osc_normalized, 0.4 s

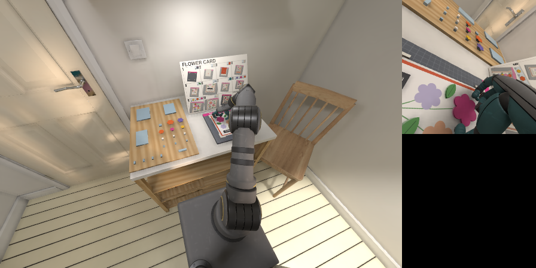R 535 -160 18, -1 -1 -100, 49 87 -1, 32, tips 13 9 91, 13 70 91, 6 37 62. Base. Head -18 50. Camera 13 134 579, 61 -20 -77, -31 -95 0

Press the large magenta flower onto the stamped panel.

[-0.058, -0.109, -0.050, -0.070, 0.049, -0.001, 0.21, 0.000, 0.000, 0.000, 0.000, 0.000, 0.000, 0.000, 0.000, 0.000, 0.000, 0.000, 0.000, 0.000, 0.000]
